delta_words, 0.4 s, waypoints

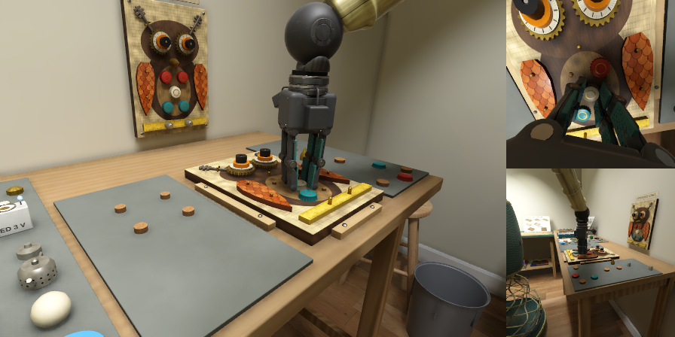R 90 186 484, 0 100 0, 97 0 24, 25. Camera 1008, 1 34 94, 100 -3 0

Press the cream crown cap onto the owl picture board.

R down 15 tipaway 0 close 11
